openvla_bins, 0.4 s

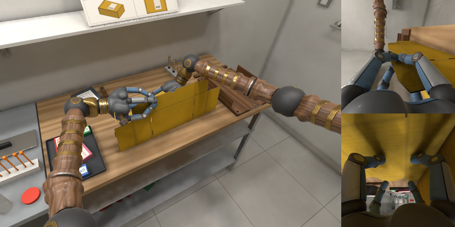R -40 -14 1012, -47 75 47, -24 41 -88, 98, tips 0 -58 179, 58 0 179, 0 60 179, -60 0 179. L -72 -48 803, 90 -11 41, 17 98 -11, 3, tips 0 12 178, 12 1 176, -1 -11 178, -11 0 178. Base. Camera 1607, 3 -70 -72

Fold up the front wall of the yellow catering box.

128 128 128 128 128 128 144 128 128 127 129 128 127 128 128 128 128 128 128 128 129 127 129 128 127 0 128 128 127 128 127 128 128 128 128 128 129 128 128 128 128
